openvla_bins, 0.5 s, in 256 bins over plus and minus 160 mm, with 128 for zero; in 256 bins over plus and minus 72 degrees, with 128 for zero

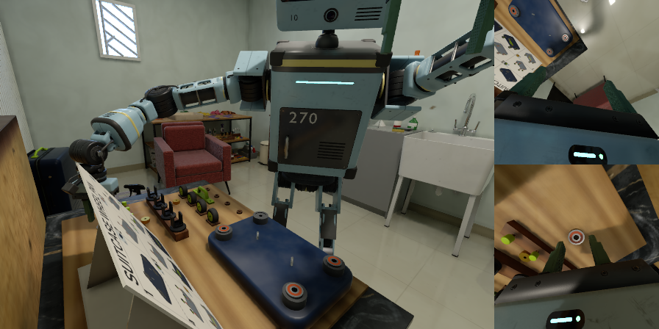R -454 163 713, -3 95 30, -99 2 -14, 45. L 282 -184 355, -3 95 31, 98 9 -19, 110. Base. Camera 439, 3 -95 -31

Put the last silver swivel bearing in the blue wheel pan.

128 144 133 128 128 128 105 128 128 128 128 128 128 255 128 128 128
